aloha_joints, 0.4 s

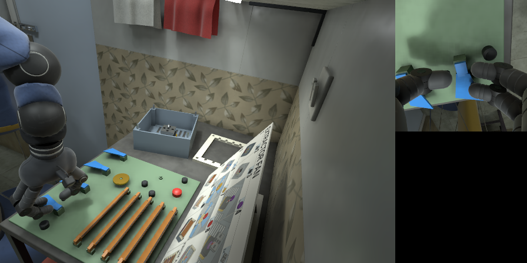R joints 31 140 -68 122 -53 30 -104, 158 -772 40, -8 14 -99, -98 -21 5, 22, tips 0 -23 158, 15 22 160, -15 21 160. Torso joints 533. Base. Camera 143 -1279 521, 60 62 -50, 76 -65 11
[0.540, 2.436, -1.194, 2.130, -0.919, 0.526, -1.821, 0.14, 0.000, -0.023, 0.158, 0.015, 0.022, 0.160, -0.015, 0.021, 0.160, 0.533, 0.000, 0.000, 0.000]

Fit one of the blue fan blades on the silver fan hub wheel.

[0.542, 2.426, -1.204, 2.132, -0.912, 0.511, -1.817, 0.14, 0.000, -0.021, 0.159, 0.015, 0.020, 0.160, -0.015, 0.020, 0.160, 0.533, 0.000, 0.000, 0.000]
